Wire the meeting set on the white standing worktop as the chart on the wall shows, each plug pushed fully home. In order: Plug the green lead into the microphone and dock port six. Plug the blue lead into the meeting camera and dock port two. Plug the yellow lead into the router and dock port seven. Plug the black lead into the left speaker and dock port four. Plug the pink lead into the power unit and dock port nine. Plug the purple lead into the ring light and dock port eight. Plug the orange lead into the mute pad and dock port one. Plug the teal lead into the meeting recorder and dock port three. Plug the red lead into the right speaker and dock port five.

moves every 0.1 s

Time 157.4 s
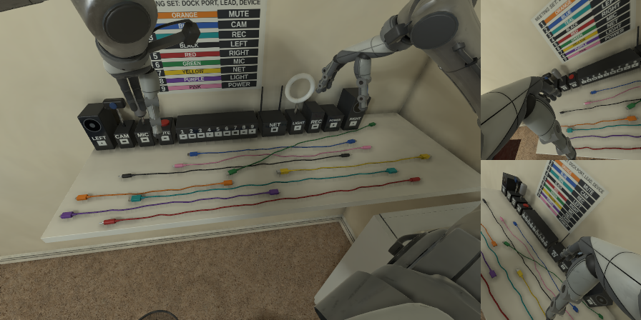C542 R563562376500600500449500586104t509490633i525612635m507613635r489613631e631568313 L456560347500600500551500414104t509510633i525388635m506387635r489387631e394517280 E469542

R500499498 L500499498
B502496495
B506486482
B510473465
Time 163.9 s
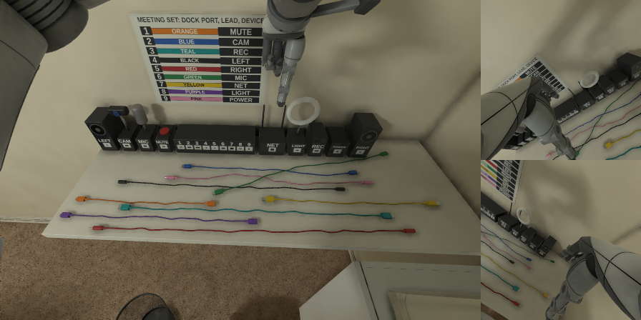C547 R629560325500600500499500600104t509490633i525612635m507613635r489613631e656566237 L522558354500600500501500400073t509510633i517388634m506453581r489457571e435516328 E500547

Ri499500500m500498500
Ri497500500m499479498r499489501
Ri494500500m498453484r499455493
Ri493500500m500442458r500437468
Rm501458454r501447444
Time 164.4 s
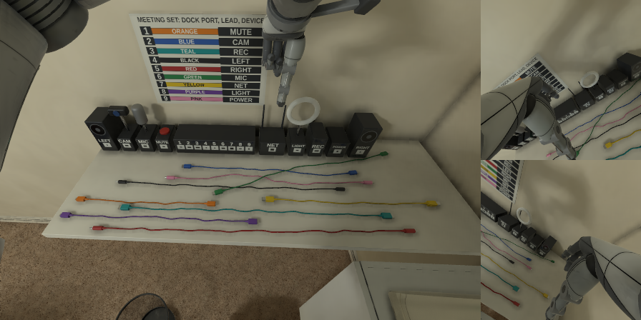C547 R629560325500600500499500600088t509490633i520612635m505576626r487582629e656566237 L522558354500600500501500400073t509510633i517388634m506453581r489457571e435516328 E500547

Rm502482467r502476450
Rr501495473
Rm500499493r500500492
Rm500500495r500500497
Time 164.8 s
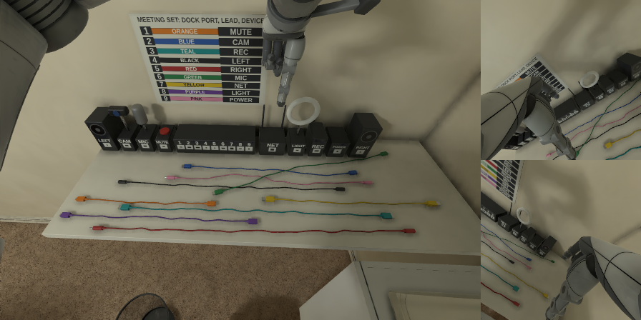C547 R629560325500600500499500600072t509490633i517611635m507547584r489543573e656566237 L522558354500600500501500400073t509510633i517388634m506453581r489457571e435516328 E500547

hold
hold
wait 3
L499501497499500499500
L499505494496500496500e497504501
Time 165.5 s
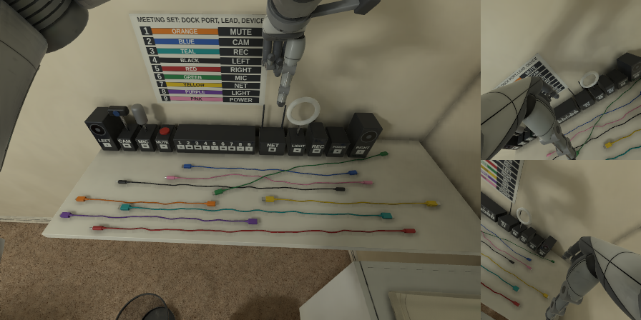C547 R629560325500600500499500600073t509490633i517611635m507547580r489543571e656566237 L522558354500600499501499400073t509510633i517388634m506453581r489457571e435516328 E500547

L499509490492500493500e491508502
L499512485488499489500e486510502
L499514479483498485500e481514502
L500514474478496482500e476517502
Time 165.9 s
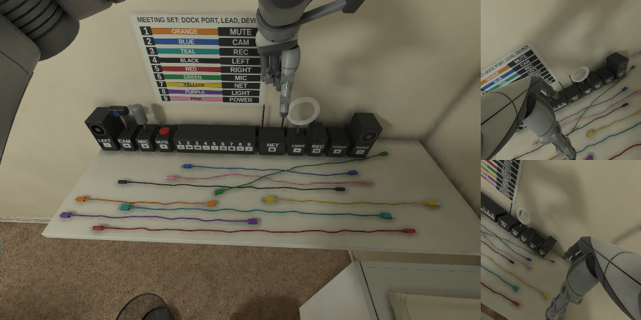C547 R629560325500600500499500600073t509490633i517611635m507547580r489543571e656566237 L523563348514598484501483401074t509510633i517388634m506453581r489457571e429519328 E500547

L501512469474494478500e471521501
L501506466469491475500e466524499
L500499465464487473500e462527497
L499488468460483471500e459529494
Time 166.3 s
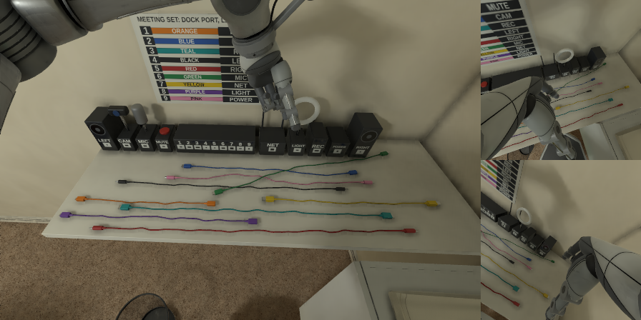C547 R629560325500600500499500600073t509490633i517611635m507547580r489543571e656566237 L526565334548573452500445417074t509510633i517388634m506453581r489457571e415528327 E500547

L497479475455478470500e455530490
L493470487451474470500e455533487
L487464503447469470500e454535483
L480464521444466472500e454533479
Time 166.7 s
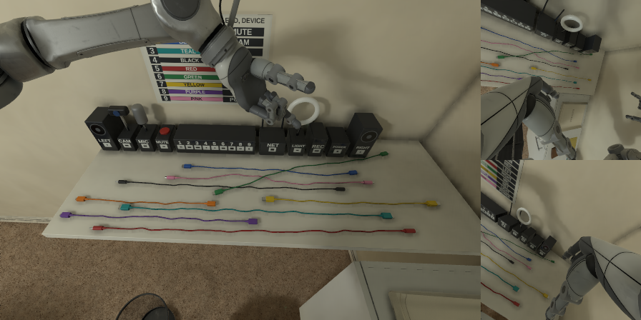C547 R630560325500600500499500600073t509490633i517611635m507547580r489543571e656566237 L526552328586509450490406467074t509510633i517388634m506453581r489457571e397539322 E500547

L471470539442463474500e453530474
L460481555440461476500e455531471
L449498567439459478500e457528468
Re500498500 L438517572438458481500e460524465
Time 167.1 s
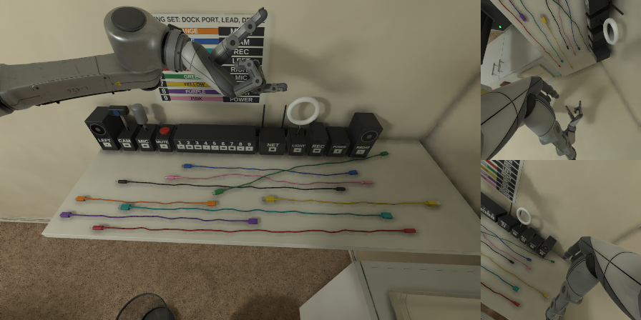C547 R630560325500600500499500600073t509490633i517610635m507547580r489543571e656566237 L511541352591461517458416533074t509510633i517388634m506453581r489457571e379548310 E500547

L429539569439458483500e463521463
L423557559441458486500
L419572545443459488500
L419579529446461490500
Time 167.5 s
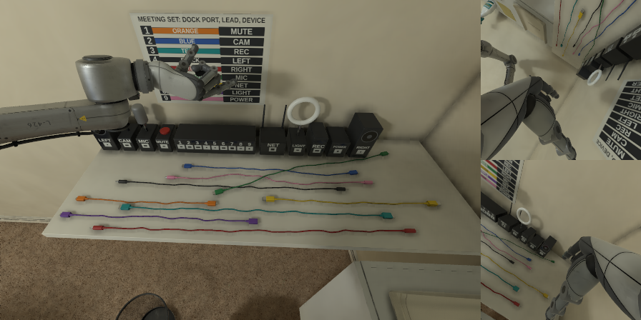C547 R630560325500600500499500600073t509490633i517610635m507547580r489543571e656566237 L484559378559486580423460549074t509510633i517388634m506453581r489457571e365555295 E500547

L422582512450464492500
Re500498502 L428580497455467495500e482501470
L436574485460471497500e485500474
L446565477465475498500e488500477
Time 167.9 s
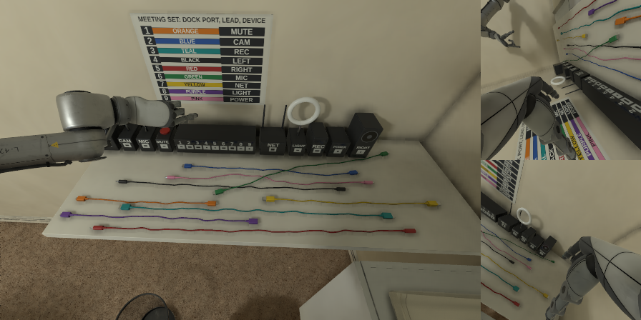C547 R630560325500600500499500600073t509490633i517610635m507547580r489543571e657566237 L449598381513548587401497516074t509510633i517388634m506453581r489457571e357556282 E500547

L456553475470479499500e491499482
L467540476477484499500e494496488
L477529481483488500500e497497493
L487515488490493500500
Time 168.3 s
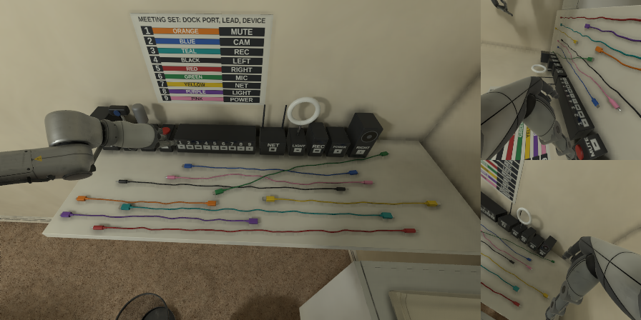C547 R630560325500600500499500600073t509490633i517610635m507547580r489543571e657566237 L435617372497573569400501494074t509510633i517388634m506453581r489457571e354555276 E500547

L494506494
L498502497
hold
hold
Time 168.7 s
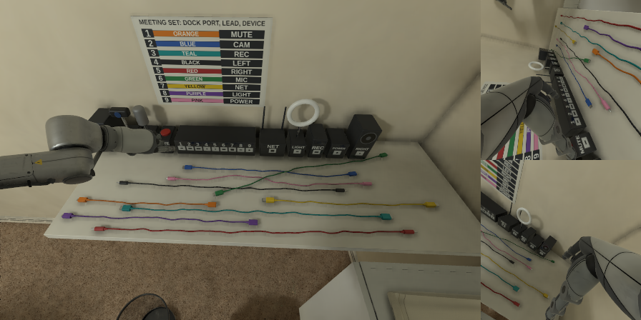C547 R630562325500600500499500600073t509490633i517610635m507547580r489543571e656568237 L432621370494577564400500490074t509510633i517388634m506453581r489457571e354557275 E500547

hold
hold
L500499498
L499498498
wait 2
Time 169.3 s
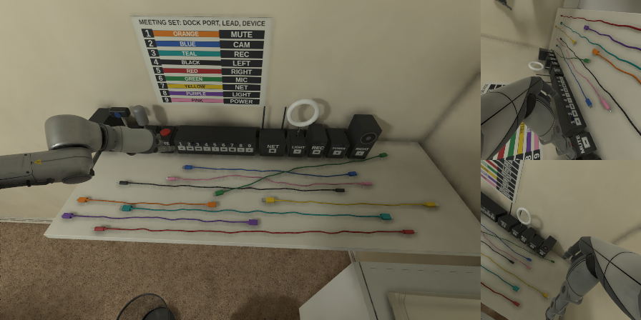C547 R630562325500600500499500600073t509490633i517610635m507547580r489543571e656568237 L432621370494577564400500490074t509510633i517388634m506453581r489457571e354556275 E500547

L500500498
hold
Rt500503501i499499500
R496503498501498499500t501506501i499496501
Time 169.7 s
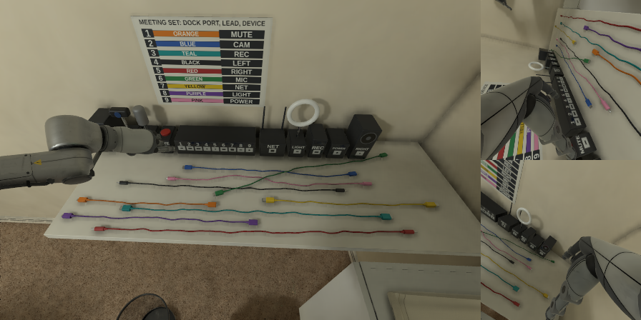C547 R630562325500600500499500600072t509490633i517610635m507547580r489543571e656568237 L432621370494577564400500490074t509510633i517388634m506453581r489457571e354556275 E500547

R492508498502495498500t501509500i499493500
R486514498504490496500t502510500i500493500
R482518499505487494500t501510500i500493499
R479522499505485493500t501510500i500492499
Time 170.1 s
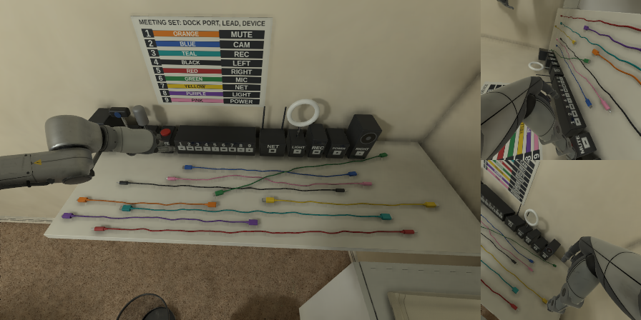C547 R626566325504600504490496599057t510501634i516601636m507547580r489543571e655574236 L432621370494577564400500490074t509510633i517388634m506453581r489457571e354556275 E500547

R478524500506484493500t502510500i500491500
R477524501506484494500t502510500i500490500
R478524502506484494500t501510500i500490500
R479524505506483493500t501510500i500489500
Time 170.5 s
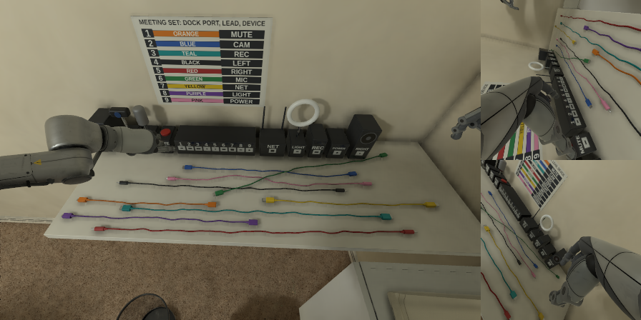C547 R617578327513598515464490593036t513515634i516587635m507547580r489543571e653583234 L432621370494577564400500490074t509510633i517388634m506453581r489457571e354556275 E500547

R479525509506483493500t501509500i500489500
R478525514506484493500t501507500i500489500
R478525517506484494500t501507500i500494500
R479524518507484494500t501508500i500494500
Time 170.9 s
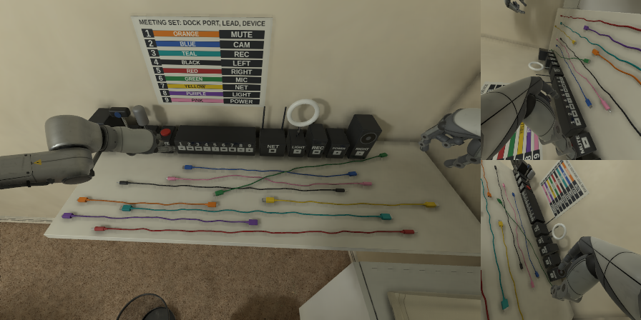C547 R609587332518595525445489583022t514523634i516576636m507547580r489543571e651589236 L432621370494577564400500490074t509510633i517388634m506453581r489457571e354556275 E500547

R480525516507484494500t499500500
R480525513507484493500t501510498i502485497m500500498r500500498
R480525510506483493500t500501500i500498500m500501500r501500500e492517506
R480525512506483493500t500501500i500499500r500500501
